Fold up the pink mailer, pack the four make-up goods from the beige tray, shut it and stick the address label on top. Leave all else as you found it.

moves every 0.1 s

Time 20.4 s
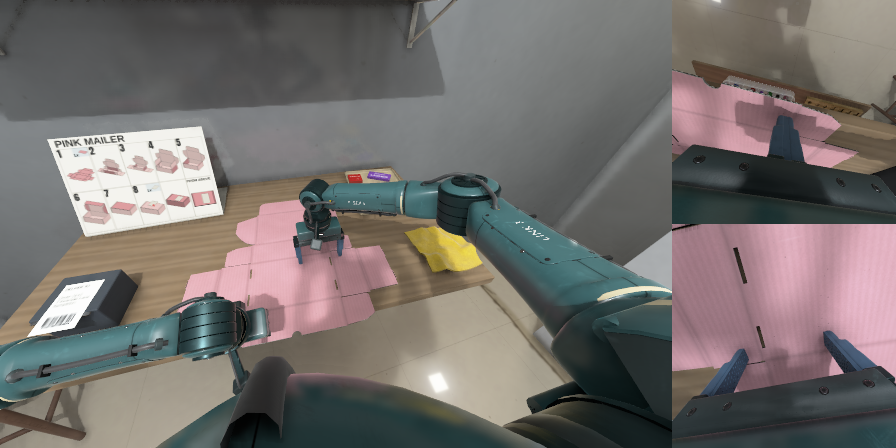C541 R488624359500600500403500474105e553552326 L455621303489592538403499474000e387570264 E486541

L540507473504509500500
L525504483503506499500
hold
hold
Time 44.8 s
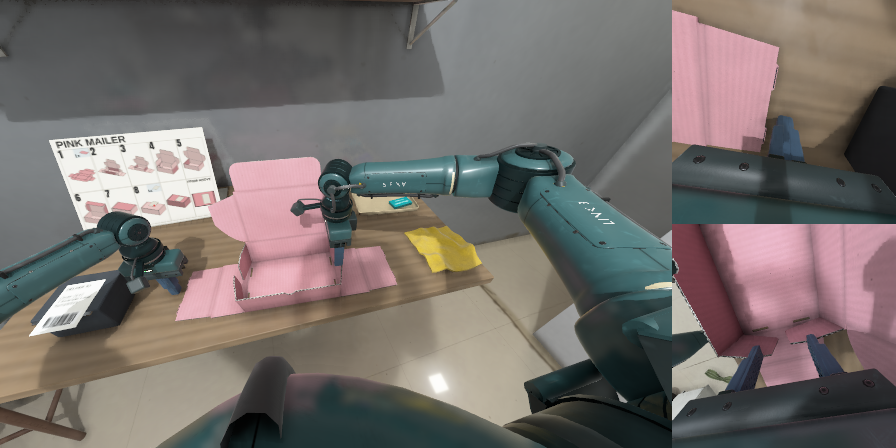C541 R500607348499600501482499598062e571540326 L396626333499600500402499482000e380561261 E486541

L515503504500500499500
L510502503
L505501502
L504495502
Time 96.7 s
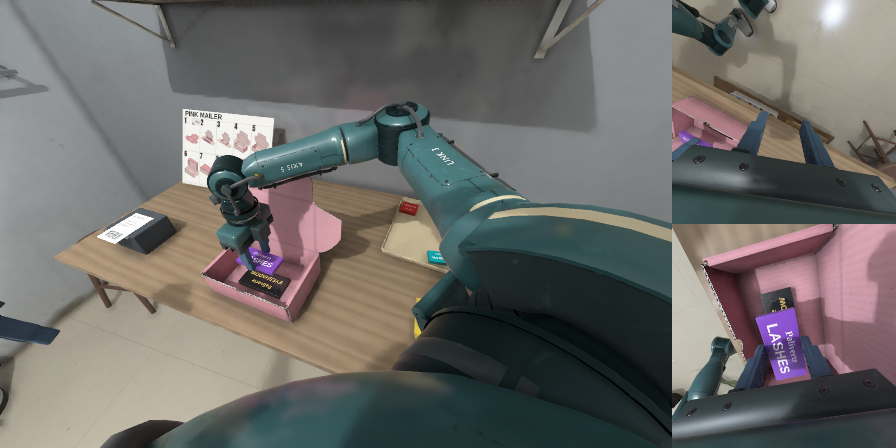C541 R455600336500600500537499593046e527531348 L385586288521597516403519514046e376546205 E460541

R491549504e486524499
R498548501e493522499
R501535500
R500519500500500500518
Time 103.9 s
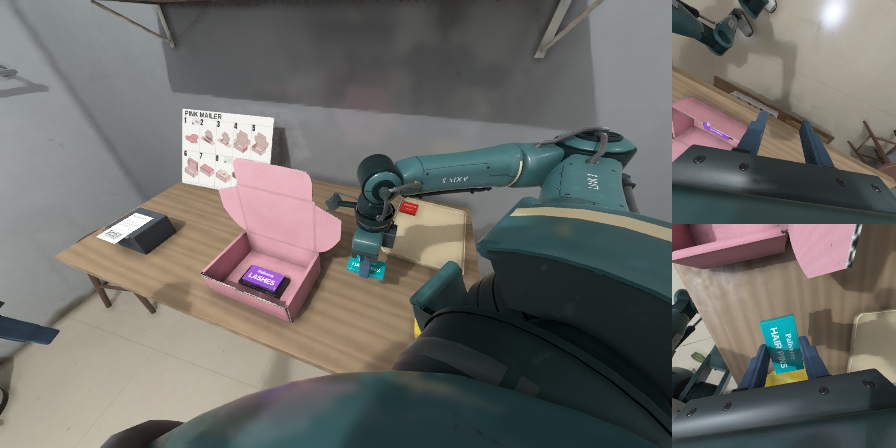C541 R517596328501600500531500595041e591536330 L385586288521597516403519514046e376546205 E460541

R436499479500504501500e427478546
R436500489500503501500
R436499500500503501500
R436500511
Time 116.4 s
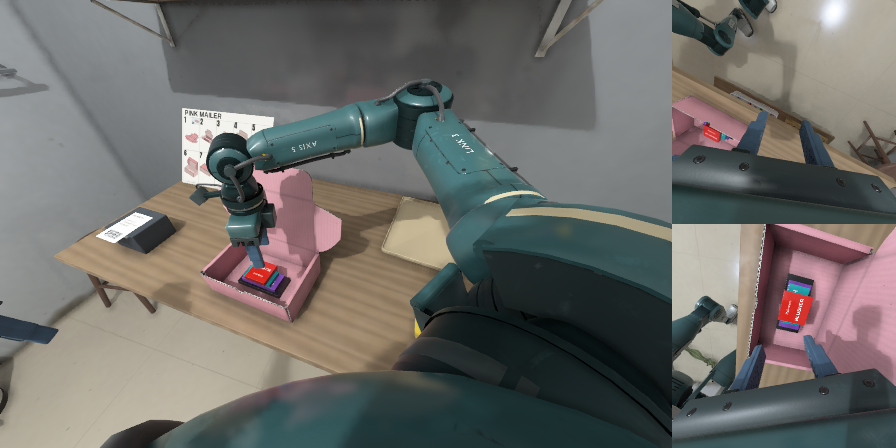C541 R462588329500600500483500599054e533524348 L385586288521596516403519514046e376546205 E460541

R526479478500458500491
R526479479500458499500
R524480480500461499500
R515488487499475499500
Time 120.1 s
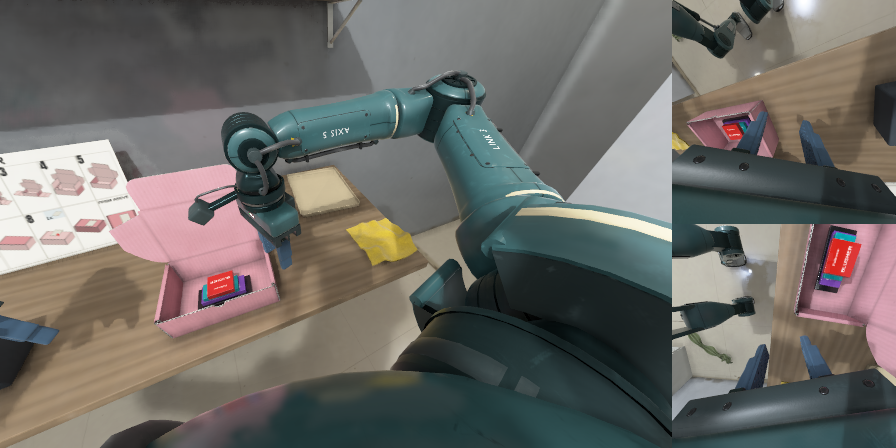C541 R473579320500600500429500570045e543522347 L385586288521597516403519514046e376546205 E460541

B506532452
B505531454
B504528457
B504526461
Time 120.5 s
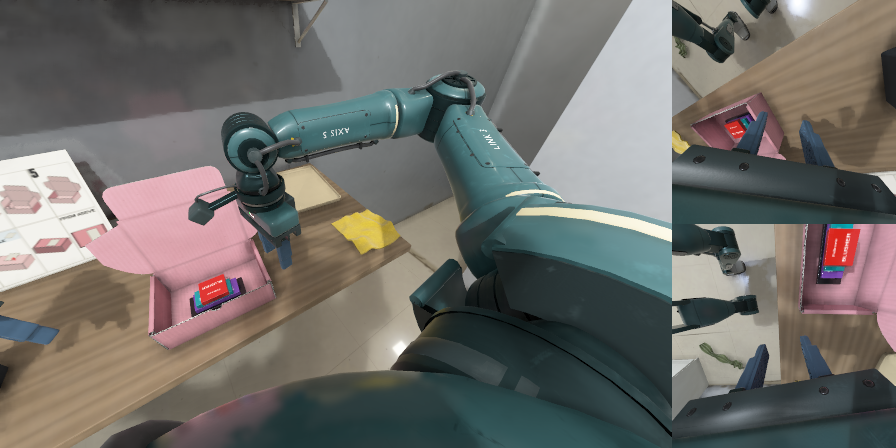C541 R473579320500600500429500570045e543522347 L385586288521596516403519514046e376546206 E460541

B504523465
B503521470
B503518474
B502515477
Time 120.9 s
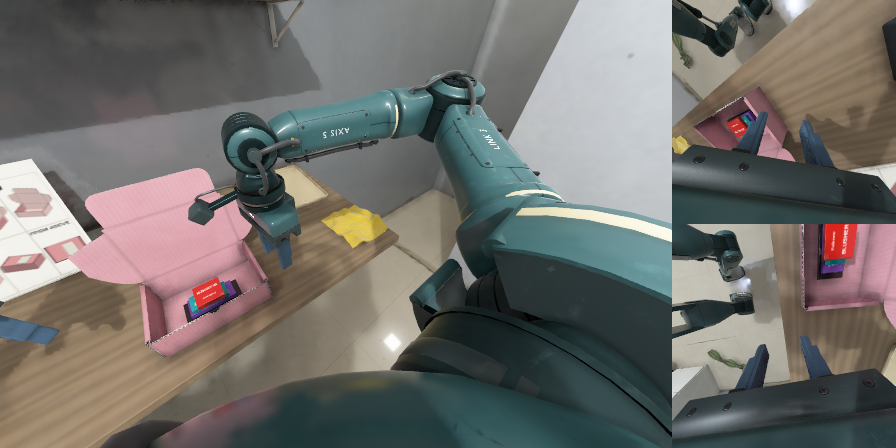C541 R473579320500600500429500570045e543522347 L385586288521597516403519514046e376546205 E460541

B502511482
B501508487
B501505492
hold
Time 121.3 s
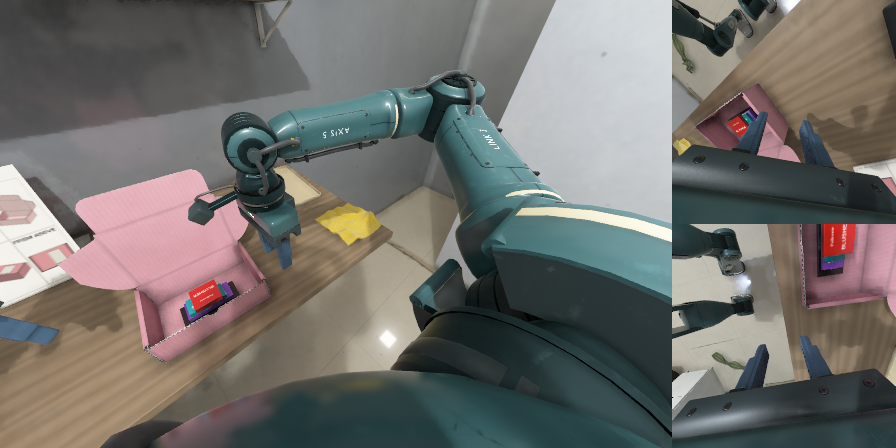C541 R473579320500600500429500570045e543522347 L385586288521597516403519514046e376546205 E460541

hold
hold
hold
hold
E508500
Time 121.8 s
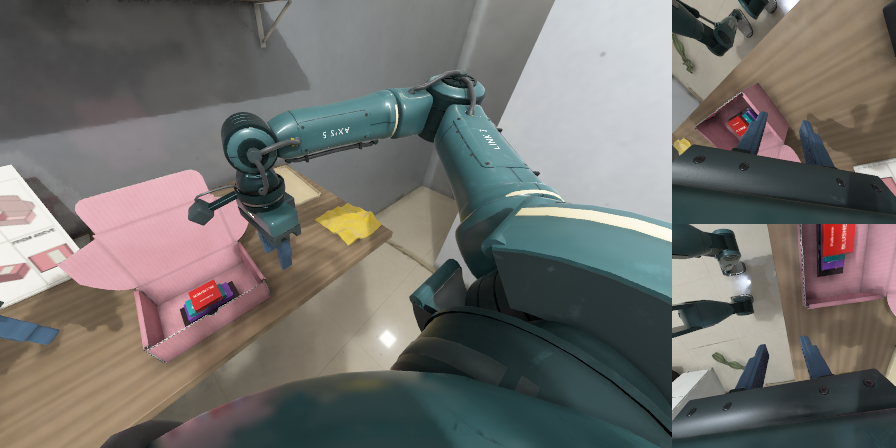C541 R473579320500600500429500570045e543522347 L385586288521597516403519514046e376546205 E460541

E531500
E564500
E598500
E620500
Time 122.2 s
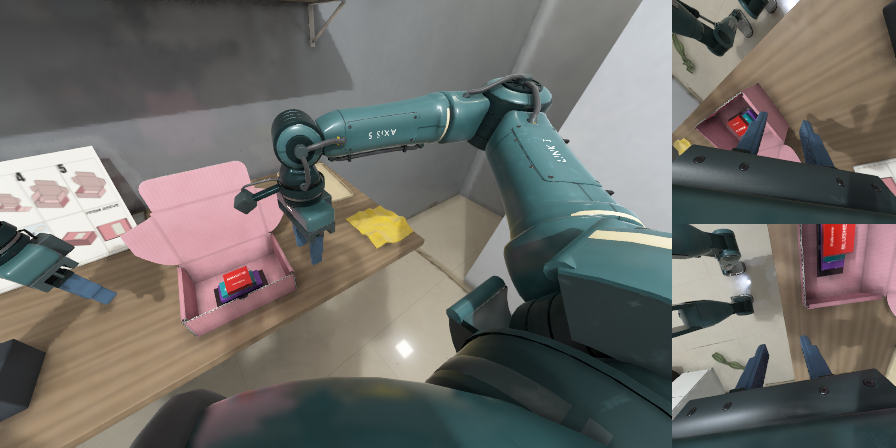C541 R487579323500600500441500581045e561522339 L396586305523597513406519529046e374546225 E469541

E627500
E615500
E587500
E551500
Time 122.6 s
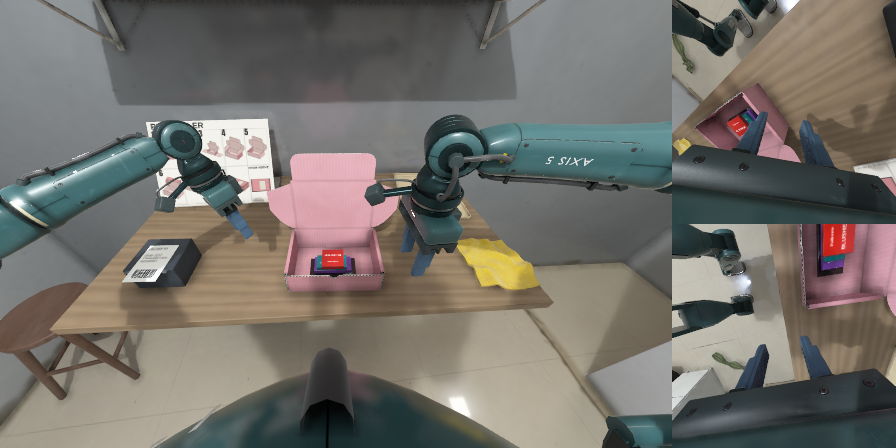C541 R539579316500600500493500600045e609522290 L451586349526597498436519574046e390546293 E501541

hold
hold
hold
hold
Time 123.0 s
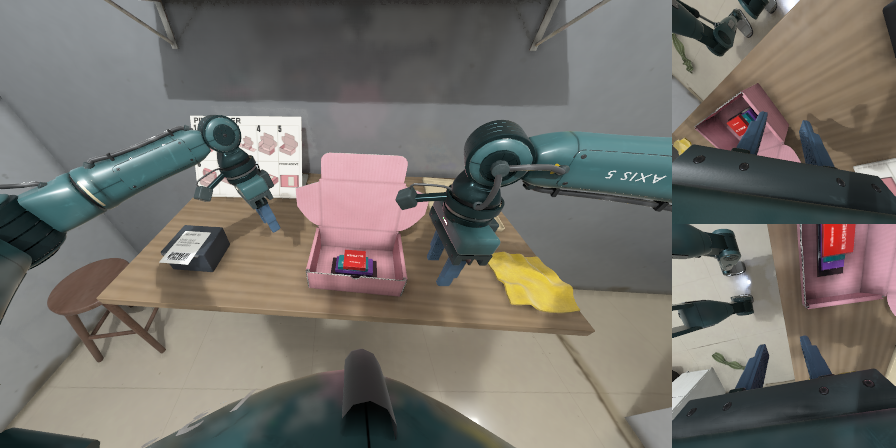C541 R545579312500600500501500600045e614522281 L461586353526597496442519579046e395546302 E506541

hold
hold
R506493522500501505500 L504488508502507497500
R513486543501503510500 L508476517504513495500
R516484552501503512500 L511473521505516495500
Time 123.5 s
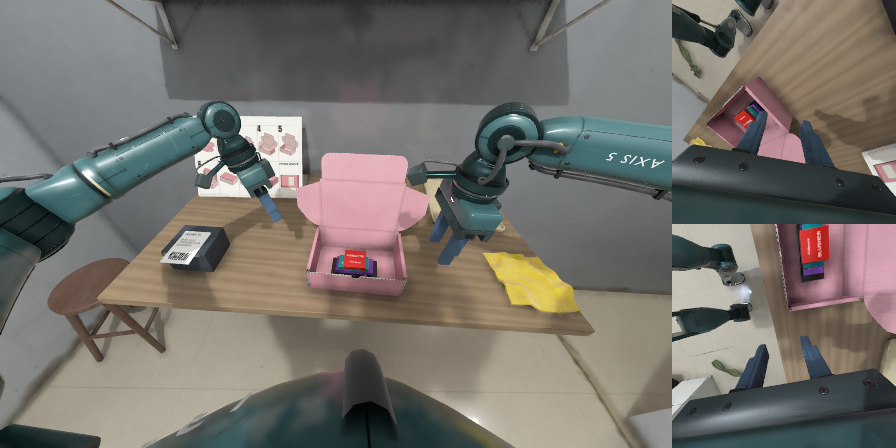C541 R549576324490600501504500600045e615523280 L463579357530595496453518587046e398545304 E506541

R515484552501503511500 L512476522505517495500
R512485551500503510500 L512479523505518496500
R509486552500503510500 L514481525505519497500
R506489552499502509500e478500521 L515486526505520498500
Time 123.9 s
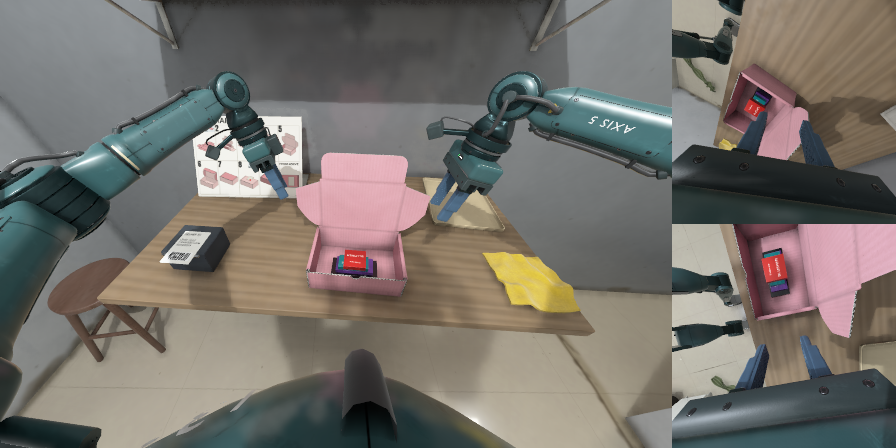C541 R553570344477597501507501600045e611525285 L468572366534594494476514596046e408541310 E506541

R503490551498502507500e470499526 L514488527505521498500
R500491549498502506500e464499528 L513490526505520499500
R499493545498502505500 L512492524505518499500
R500496531498502503500 L509495517504512500500
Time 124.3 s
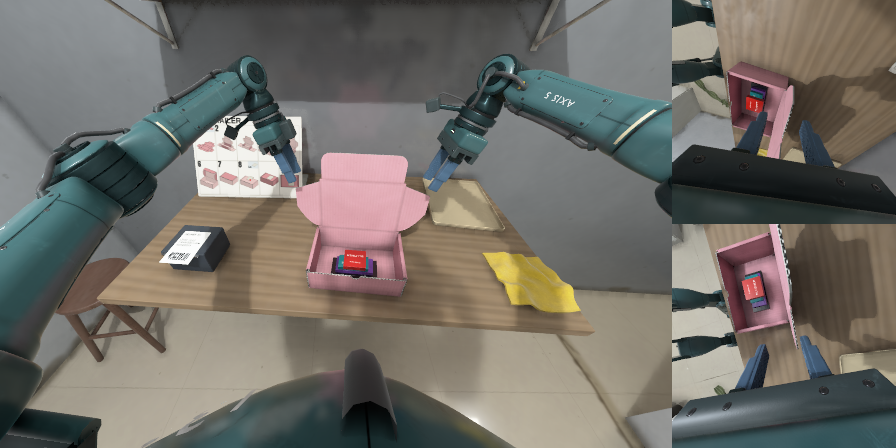C541 R553565367466594497510506599045e596525296 L474567378534594490508507599046e424535316 E506541

R499499514 L504497507502505500500
hold
R499499500501500500500
hold
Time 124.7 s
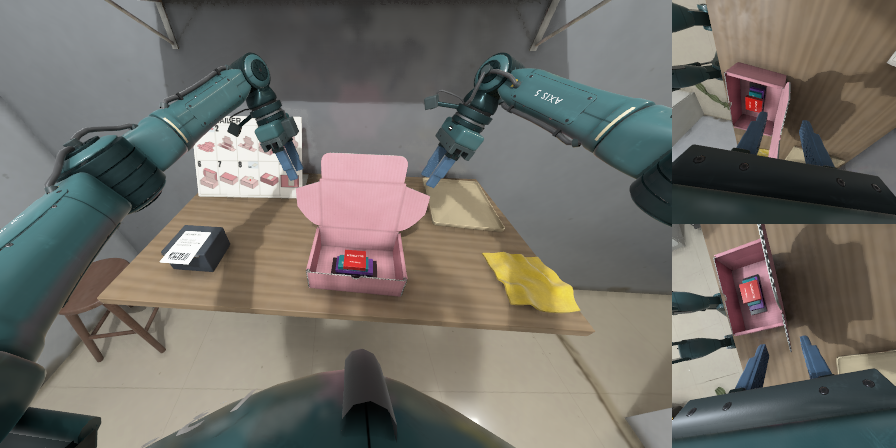C541 R553565368466594497510507599045e592525299 L475566379534594490510506599046e427534317 E506541

R500500500
hold
hold
R499502500500500499484 L501502500500500501483
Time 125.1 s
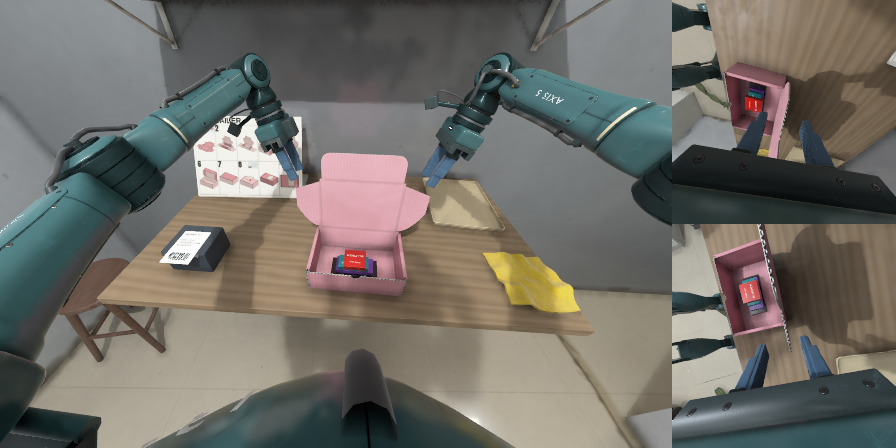C541 R553565368466594498510506599045e592525298 L475566379533594491510506599046e427534317 E506541

R496513500499500494500 L505513500500501506500
R492524500499499489468 L510524499501501511471
R490529500498499487500 L512530498502501514500
R491527500498499487473 L511528497501501513475
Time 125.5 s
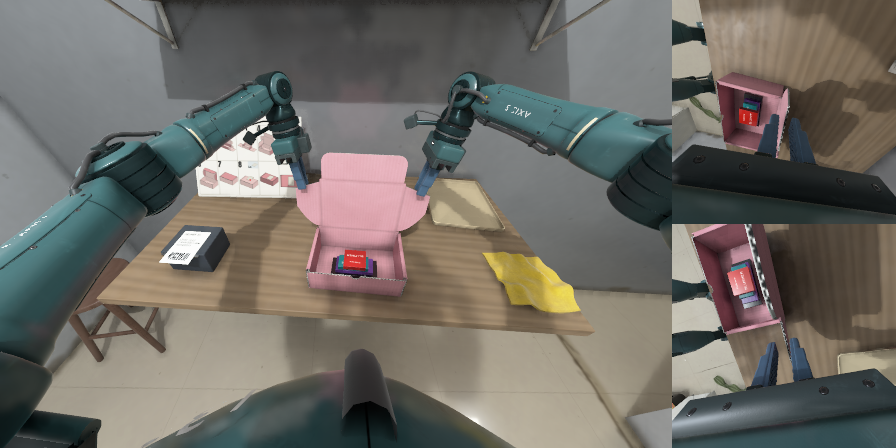C541 R550575368481598495510507599014e588526300 L479576378518598492511507599011e432536318 E506541

R494517500499500492500 L508517498501501508500
R498506500
hold
R499501499500502500500 L501502500500497500500
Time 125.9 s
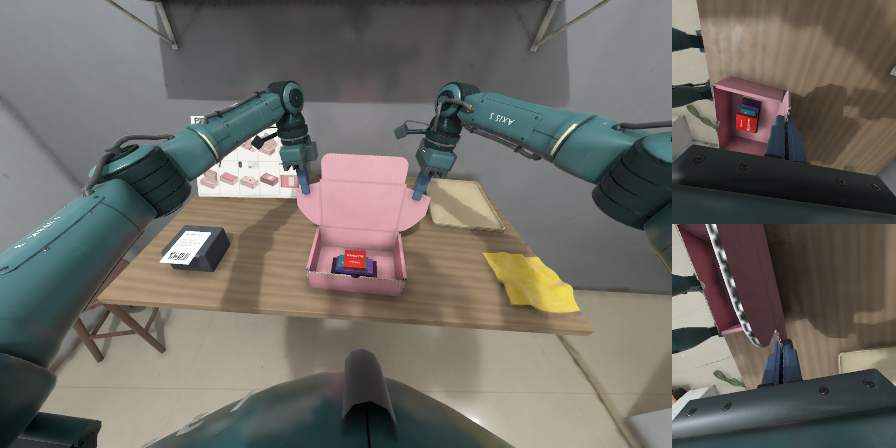C541 R549578368485599495511507599002e585527302 L480579378513599492511506599002e435537319 E506541

R498501496501516499500 L502502496500484501500e489500499
R496501492501530498500 L503501491501470502500e479501497
R495500490501537498500 L503501489501463502500
R493500490501539498500 L504502488501461502500
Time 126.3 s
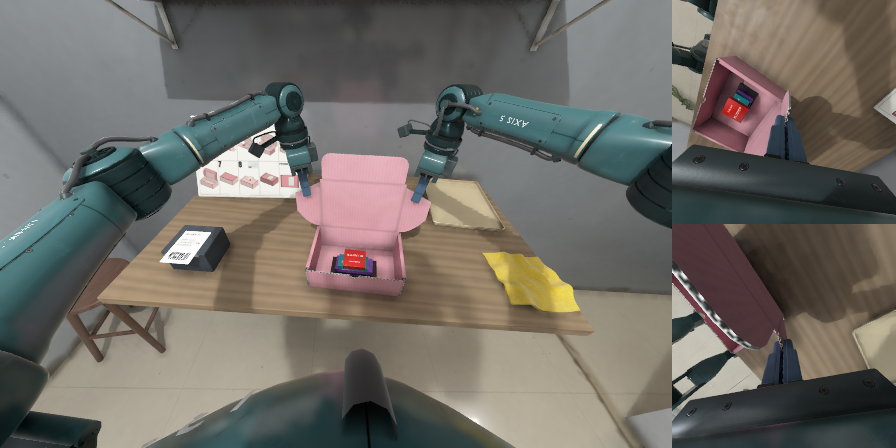C541 R548578365488599502552505585002e591525299 L480578374513599500468505595002e428538318 E506541

R492500491501539499500 L506502489501461501500
R490501492502538499500 L507502490502461501500
R489501493502538499500e502488496 L508502491502461501500
R488501493503538499500 L508503490502461500500
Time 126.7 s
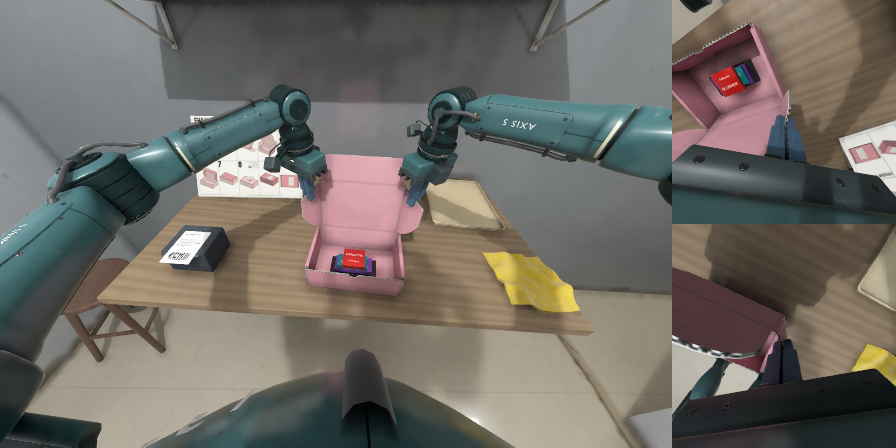C541 R545578362493599509587501550002e594521297 L483578370509599508426501567002e423539317 E506541

R488502492505537501500 L508504490504463499500e494499498
R487502491508535502500 L508504489507465498500
R488503491509533502500 L508505489508467497500
R489504490511530502500 L507506487509469496500
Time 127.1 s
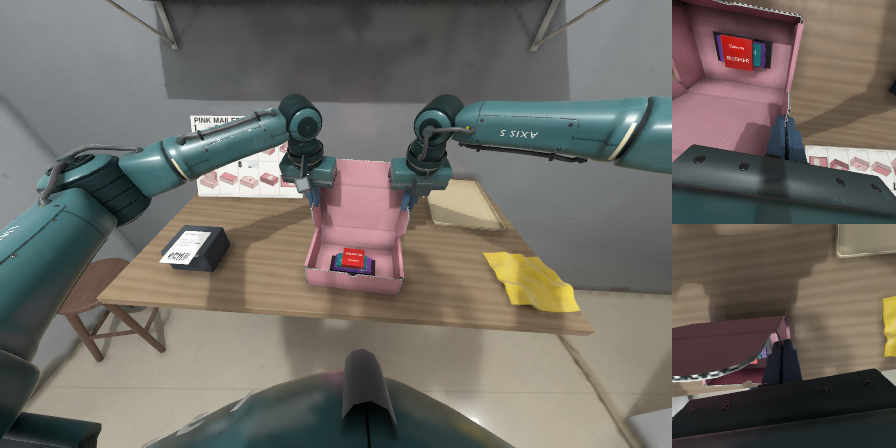C541 R540579357502597524600499494002e595517295 L487580365503597525401500516002e421539316 E506541

R492510485518519501500 L503512483516480495500
R495516479526508499500 L499518478524492495500
R496520475529502497500 L497521474529498496500
R496521474529501497500 L497521474528499497500
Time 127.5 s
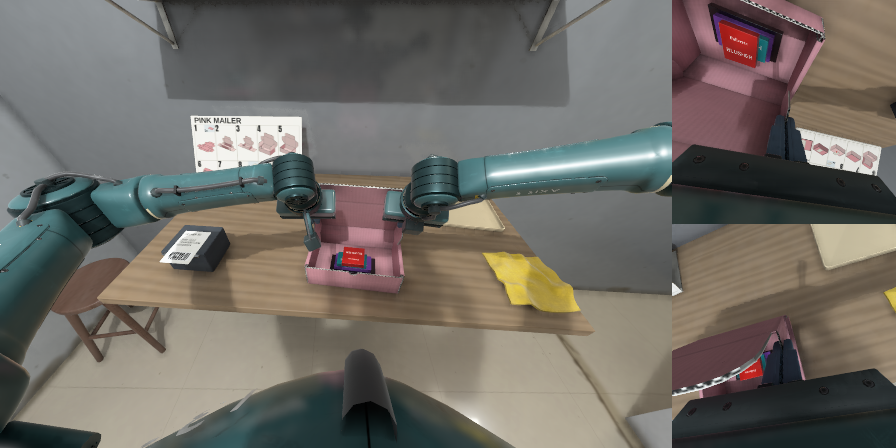C541 R539585348509580559598503482002e600515291 L486587356505580560400504504002e411545312 E506541

R497522478527500497500 L497522478527500497500
R498523482526498497500 L498521483526501498500e493522492
R498520488521498497500 L499518488521501499500
R498516492516499498500e485519513 L500514493516501499500
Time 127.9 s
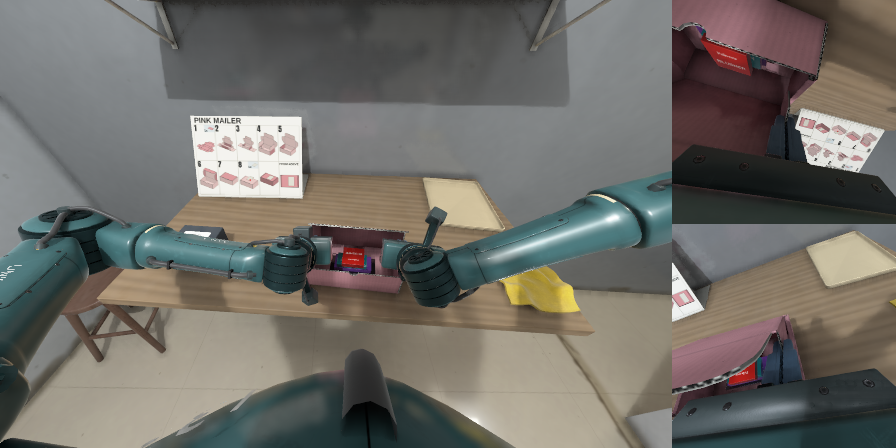C541 R538594342510554584599505485002e597525295 L485595349508554584400505506002e407555308 E506541

R497515494513499498500e466495517 L500512495513501499500
R497514494512499498500e438470521 L500511495512501499500
R498508497507499498500e445471514 L501507497507501500500
Re475487504
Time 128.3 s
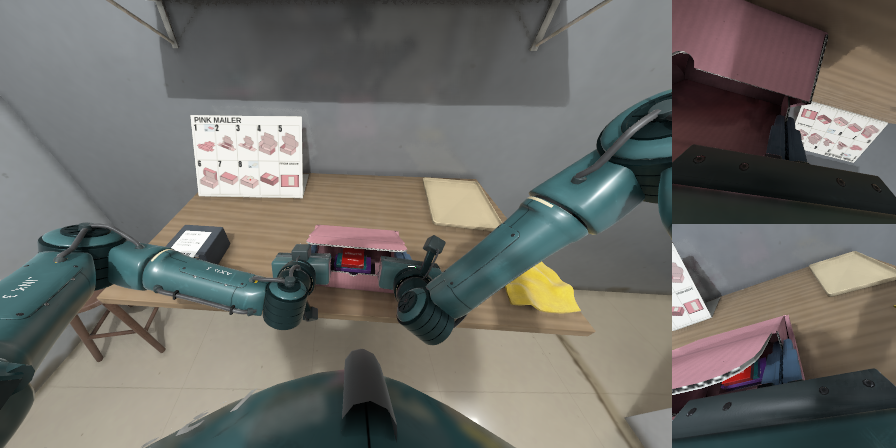C541 R538597340511541591599505486002e579518302 L485599347509541591400505507002e408561306 E506541

R500501500 L503498500500501501500
hold
hold
R499501500500499499515 L502498500500501500514
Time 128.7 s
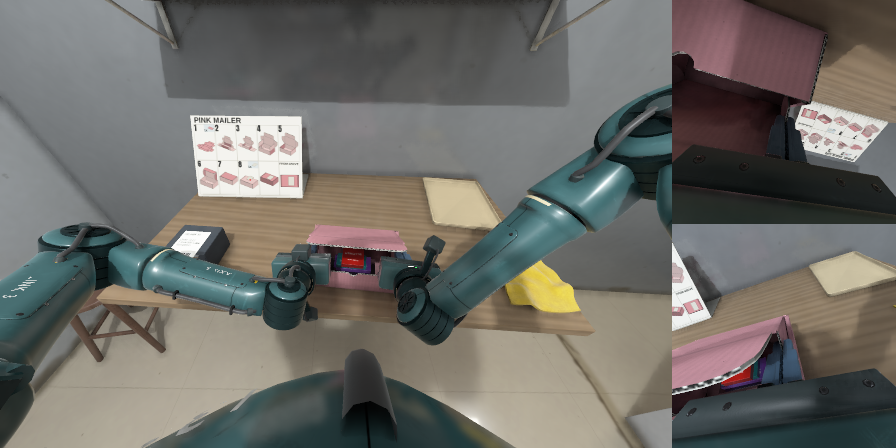C541 R538597340511541591599505486002e578517302 L485599347508541591400505507003e408561306 E506541

R499501499500499499522e505505500 L502498500500501500522
R500500499500500500500
R501498498 L500498498
R499493488 L498493488
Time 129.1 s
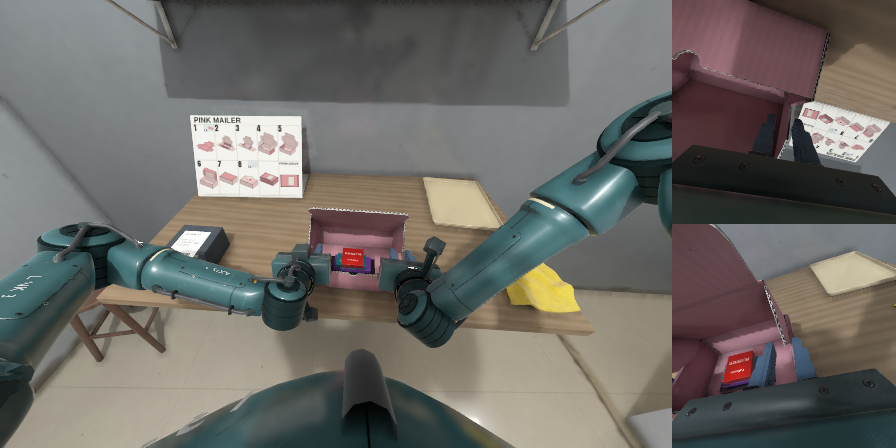C541 R537597338510541591599505487024e579518302 L485598346509541591400505508024e407561306 E506541

R497490479 L497490479
R498493484 L498493483
hold
R500500500
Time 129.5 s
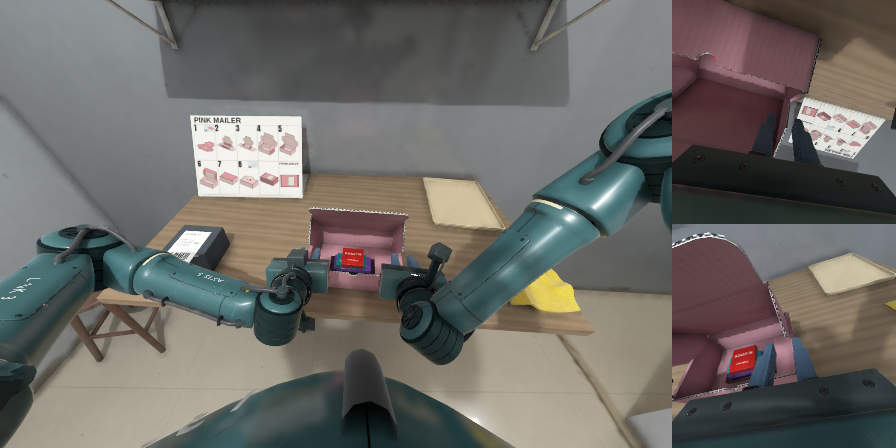C541 R537595333510541591599505487024e579518302 L485596340509541591400505508024e407562305 E506541

hold
L500500500
hold
hold
R527500501497505501476e531499489 L478499497499509503527e465481483
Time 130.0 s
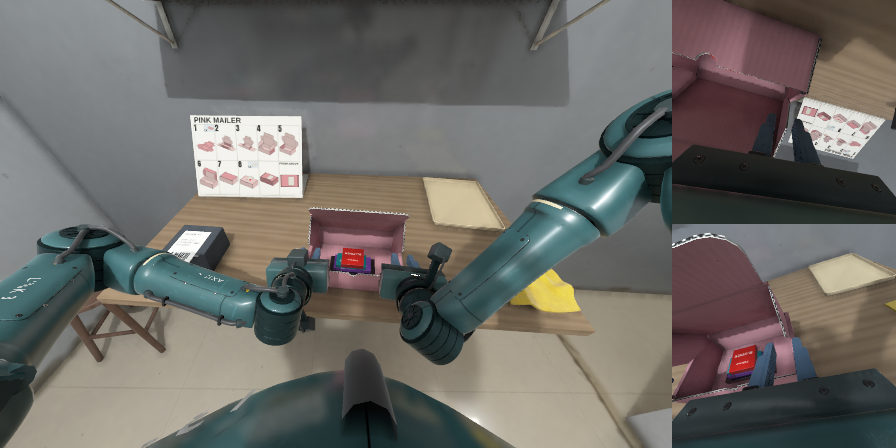C541 R537594333510541591599505487024e579518302 L485596341509541591400505508024e407562305 E506541

R555500501493510503500e558495475 L458499495498519507500e432464460
R566503501488515505500e572502461 L460500496498526509500
R564509501484520507500e573516454 L473503500499529509500
R557517501479525512500e560528455 L486504505500531508500
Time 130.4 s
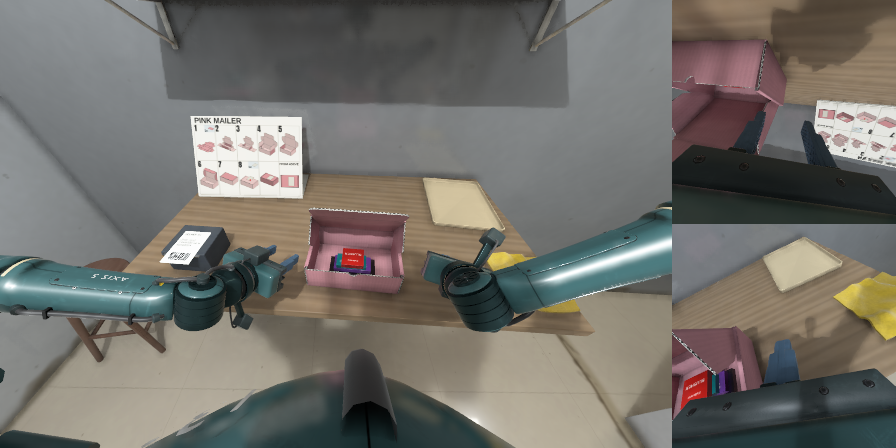C541 R561596334525556579593507465000e607520287 L470596340534545582409493541051e381547286 E506541

R546522499476528516500e542528464 L494503507502531506500
R526523498474528520500e522520480 L501500507503531504500
R506522497474527524500e506510495 L505498507505531502500
R487518499476526527500e496506506 L509495508507530500500
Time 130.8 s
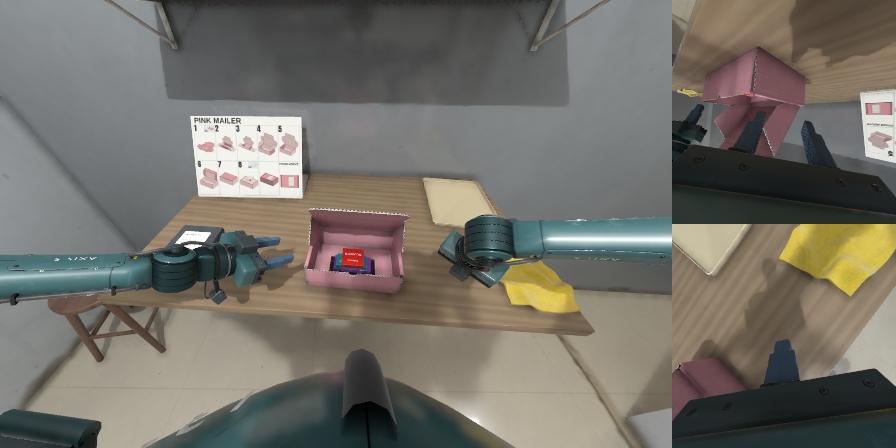C541 R573606333529587539568510428000e618529278 L469596343564545562437484576051e374540276 E506541

R475514502478525529500e494508509 L511492508508529499500
R466508506480524531500e492512511 L513487508510528497500
R461502511483524532500e493515510 L513484507512527494500
R459495518486524534500e494517508 L511480505514527492500
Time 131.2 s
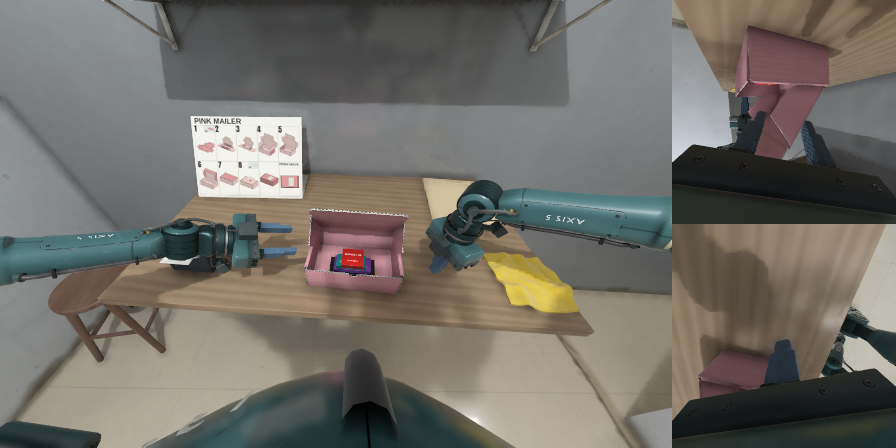C541 R557610337488599504528507404000e615534282 L474591347589532533477470593051e376543280 E506541

R462490525489524535500 L508476504516526490500
R468484532492525535500 L505472502517525489500
R475481534495524532500 L501468500518523487500
R485492522497515520500 L495467497520522485500
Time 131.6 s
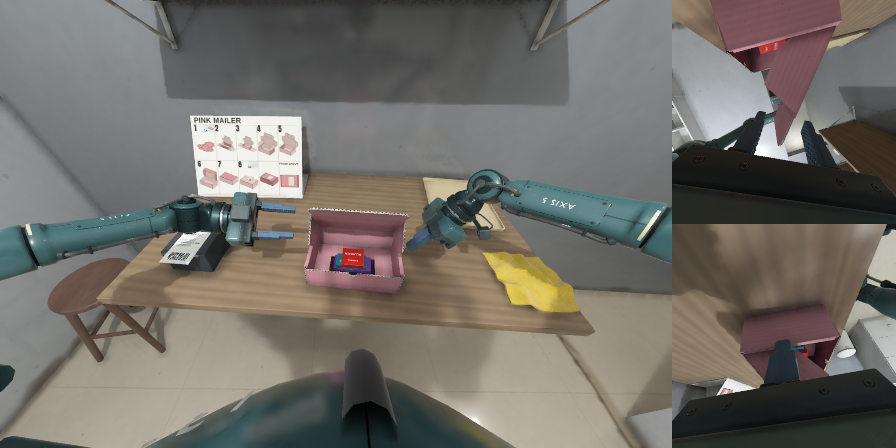C541 R546603349447585504494501400000e613542284 L476580348599515508501451587051e380548286 E506541

R491506508499506508500 L491468495520521484500
R493514501 L493480497512513489500
R495514500 L498493498
R497509500
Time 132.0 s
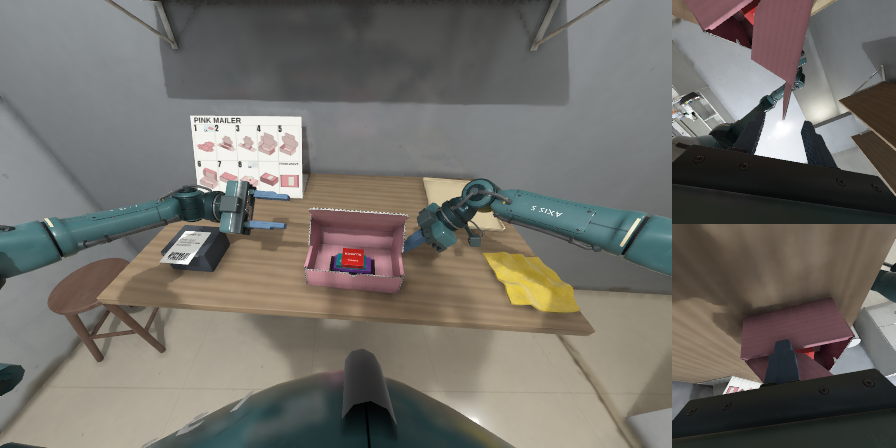C541 R542607351441581506489500401000e612546285 L473571346599500489508435575051e384550289 E506541

L500500499500500500500
hold
hold
hold
R499504499 L514500499499504495481
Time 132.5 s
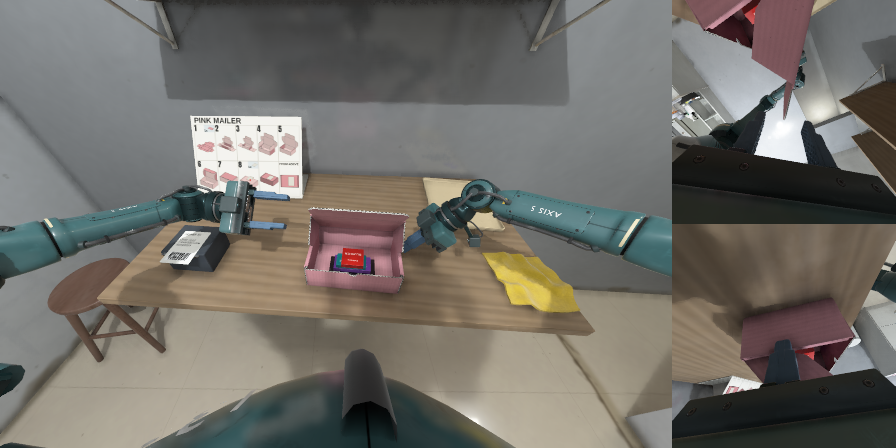C541 R542607351441581506489500401000e612546285 L474571346599499489508435575050e384550289 E506541

R499505499 L528500498499509489462
R499506499 L535501497499512486500
R500506499 L531500497499510488463e531516524
L520501498499506492500
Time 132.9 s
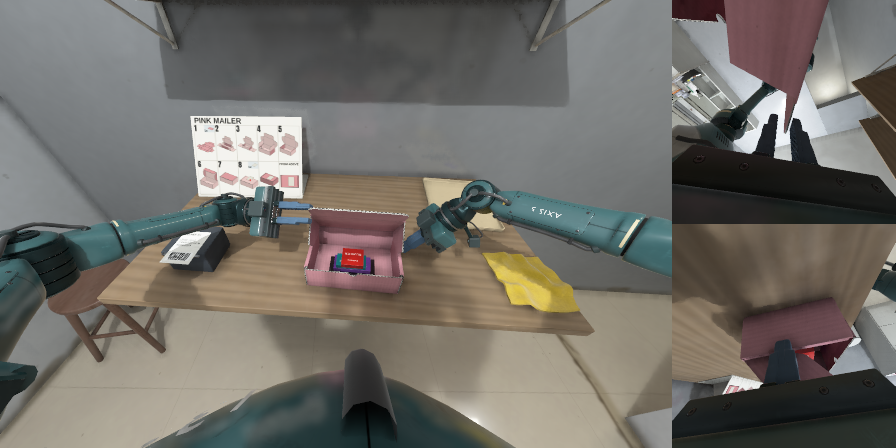C541 R542607351441580507489500401000e612546285 L487571345595481474508434575014e395558299 E506541

hold
hold
hold
hold
L499501500502500500500
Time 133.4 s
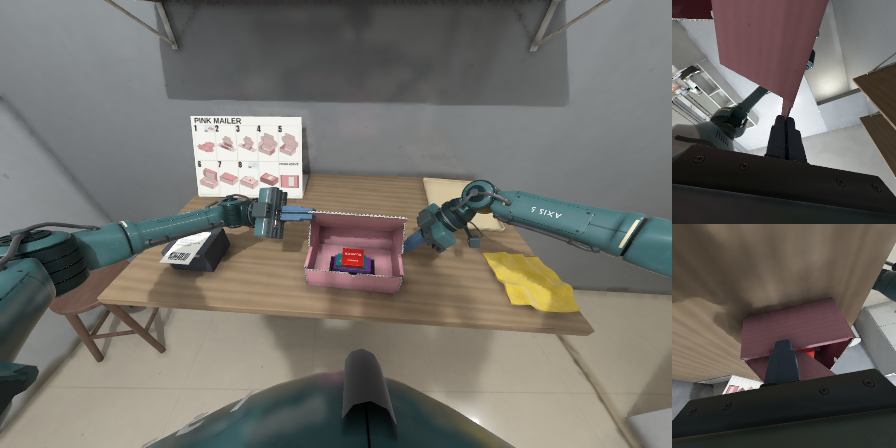C541 R542607351441580507489500401000e612546285 L488571345594480473507434575002e397559300 E506541

L499505497513500499500
L499509493525500498500
L499512492531500497500
L499512492532500497500
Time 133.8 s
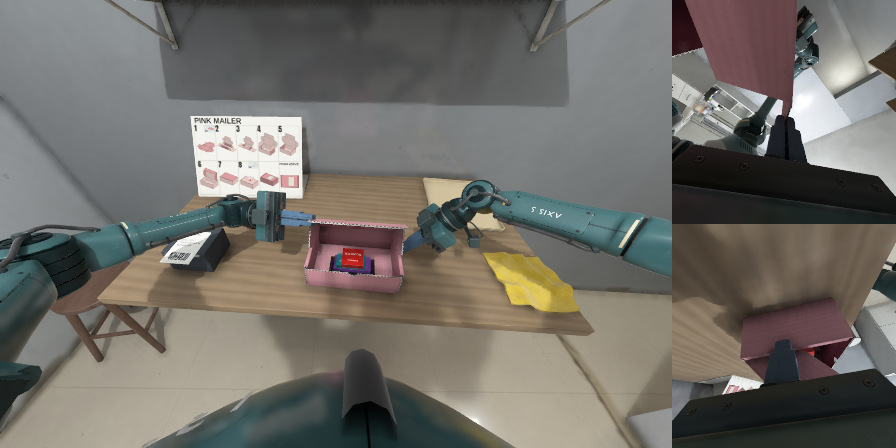C541 R542607351441580507489500401000e612546285 L488574342594486468505414552002e397560300 E506541

L499513494532500497500
L499514496533500496500
L499515496533500496500
L499515497533500496500e497500497
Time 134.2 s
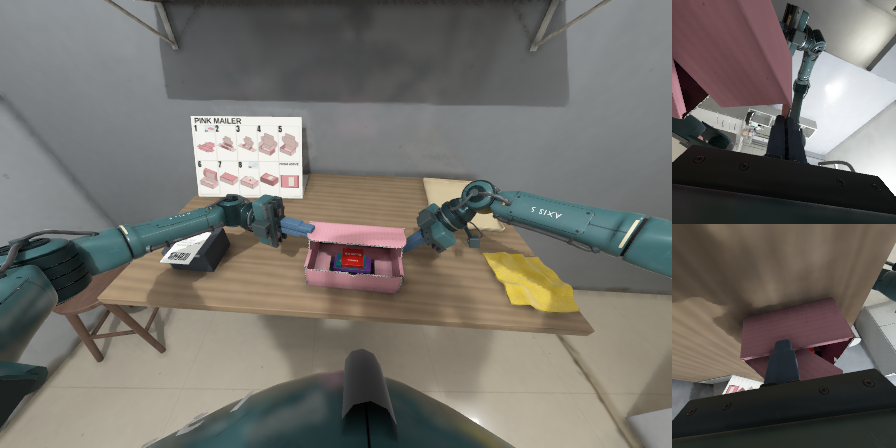C541 R542607352441580507489500401000e612546285 L487580339593498464500400506002e397562299 E506541

L500515500534500496500e497499498
L500516501536499496500
L500516502537499496500
L500515504536499496500
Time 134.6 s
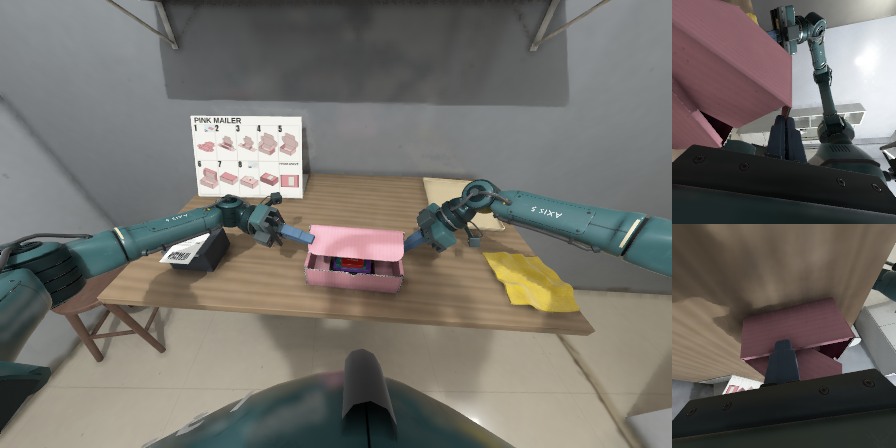C541 R542607351441580507489500401000e612546285 L487586339594512467495411455002e395562297 E506541

L501515506536499496500
L501514507537499495500
L501513508536499495500
L501512508535499495500e495504493
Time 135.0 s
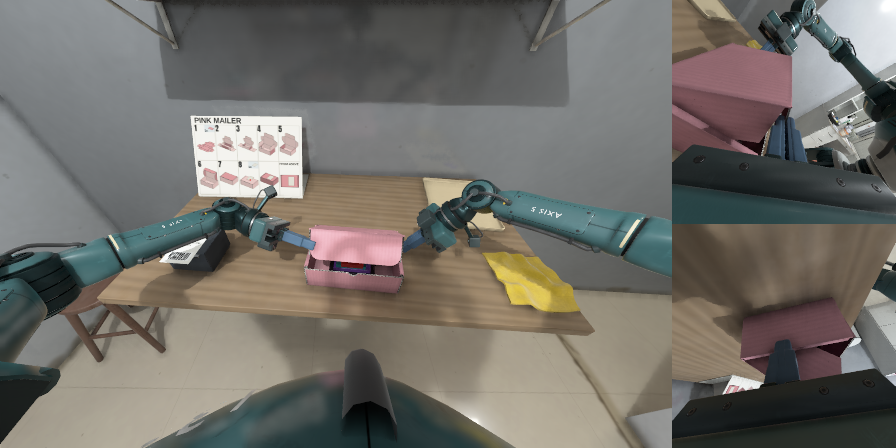C541 R542607352441580507489500401000e612546285 L487592341594522476491447416002e394565295 E506541

L501515503528499496500e495505492
L501517498521500497500
L501517496514500497500
L501516495509500498500
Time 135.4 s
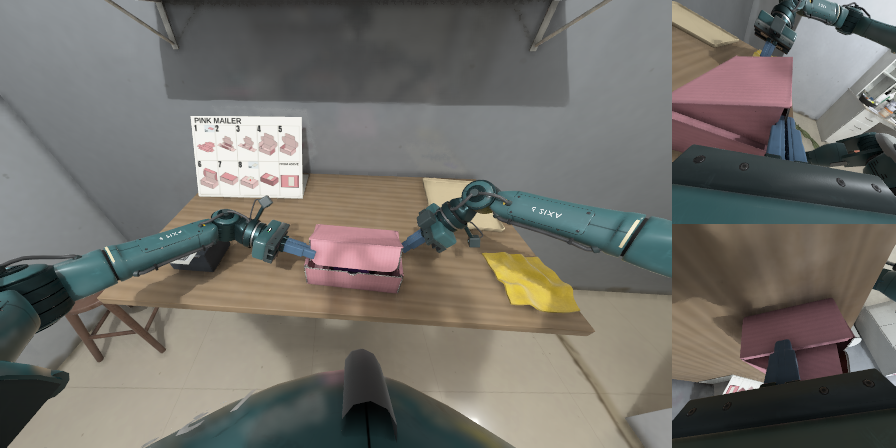C541 R542607352441580507489500401000e612546285 L487599341595526483490476403002e392568291 E506541

L501513495505500498500
L501509496
L501504498501500499500
L501501499
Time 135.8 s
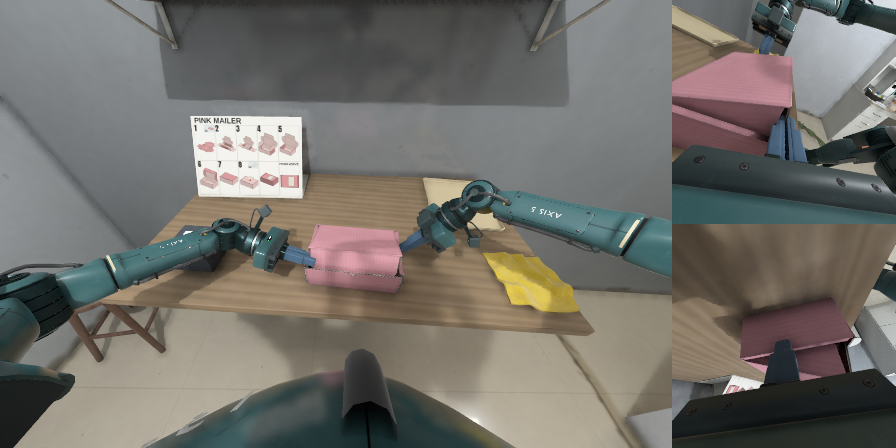C541 R542607352441580507489500401000e612546285 L487603339595526485490480402002e392569290 E506541

hold
hold
hold
R501485497499499495500
